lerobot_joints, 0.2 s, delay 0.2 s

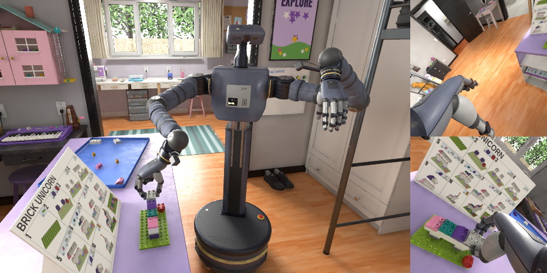R joints 79 24 -89 62 47 -94 107, 682 -257 111, 0 -1 -100, 38 -93 1, 25, tips 17 25 124, 24 65 126, 6 65 125, -10 43 56, -22 42 51. L joints 80 61 -46 110 71 -98 40, 526 309 372, 0 0 -100, -100 0 0, 96, tips 15 12 123, 21 -106 124, 4 -106 125, -13 -107 122, -28 -104 102. Torso joints 706. Base. Camera 1354 74 614, -91 -18 -36, -20 98 0
{"right_j1.pos": 79.3, "right_j2.pos": 23.8, "right_j3.pos": -89.0, "right_j4.pos": 61.7, "right_j5.pos": 47.2, "right_j6.pos": -93.6, "right_j7.pos": 107.4, "right_grip.pos": 26, "right_thumb_x.pos": 17.1, "right_thumb_y.pos": 24.9, "right_thumb_z.pos": 124.5, "right_index_x.pos": 24.3, "right_index_y.pos": 65.3, "right_index_z.pos": 125.8, "right_middle_x.pos": 6.0, "right_middle_y.pos": 65.3, "right_middle_z.pos": 125.1, "right_ring_x.pos": -10.3, "right_ring_y.pos": 43.0, "right_ring_z.pos": 55.8, "right_little_x.pos": -22.1, "right_little_y.pos": 42.2, "right_little_z.pos": 50.5, "left_j1.pos": 80.0, "left_j2.pos": 60.8, "left_j3.pos": -46.2, "left_j4.pos": 110.3, "left_j5.pos": 70.5, "left_j6.pos": -97.8, "left_j7.pos": 39.7, "left_grip.pos": 100, "left_thumb_x.pos": 15.1, "left_thumb_y.pos": 12.0, "left_thumb_z.pos": 123.1, "left_index_x.pos": 21.1, "left_index_y.pos": -105.7, "left_index_z.pos": 124.2, "left_middle_x.pos": 4.0, "left_middle_y.pos": -106.2, "left_middle_z.pos": 125.3, "left_ring_x.pos": -12.5, "left_ring_y.pos": -106.9, "left_ring_z.pos": 121.5, "left_little_x.pos": -28.1, "left_little_y.pos": -104.4, "left_little_z.pos": 102.2, "t1.pos": 705.6, "forward.pos": 0.0, "left.pos": 0.0, "turn_left.pos": 0.0}

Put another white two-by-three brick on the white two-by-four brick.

{"right_j1.pos": 78.9, "right_j2.pos": 23.5, "right_j3.pos": -89.1, "right_j4.pos": 61.2, "right_j5.pos": 46.6, "right_j6.pos": -92.2, "right_j7.pos": 107.1, "right_grip.pos": 11, "right_thumb_x.pos": 20.1, "right_thumb_y.pos": 57.1, "right_thumb_z.pos": 112.4, "right_index_x.pos": 21.6, "right_index_y.pos": 47.6, "right_index_z.pos": 119.8, "right_middle_x.pos": 5.5, "right_middle_y.pos": 50.6, "right_middle_z.pos": 118.8, "right_ring_x.pos": -10.6, "right_ring_y.pos": 42.5, "right_ring_z.pos": 55.6, "right_little_x.pos": -21.5, "right_little_y.pos": 41.7, "right_little_z.pos": 50.8, "left_j1.pos": 80.0, "left_j2.pos": 60.8, "left_j3.pos": -46.2, "left_j4.pos": 110.3, "left_j5.pos": 70.5, "left_j6.pos": -97.8, "left_j7.pos": 39.7, "left_grip.pos": 100, "left_thumb_x.pos": 15.1, "left_thumb_y.pos": 12.0, "left_thumb_z.pos": 123.1, "left_index_x.pos": 21.1, "left_index_y.pos": -105.7, "left_index_z.pos": 124.2, "left_middle_x.pos": 4.0, "left_middle_y.pos": -106.2, "left_middle_z.pos": 125.3, "left_ring_x.pos": -12.5, "left_ring_y.pos": -106.9, "left_ring_z.pos": 121.5, "left_little_x.pos": -28.1, "left_little_y.pos": -104.4, "left_little_z.pos": 102.2, "t1.pos": 705.6, "forward.pos": 0.0, "left.pos": 0.0, "turn_left.pos": 0.0}
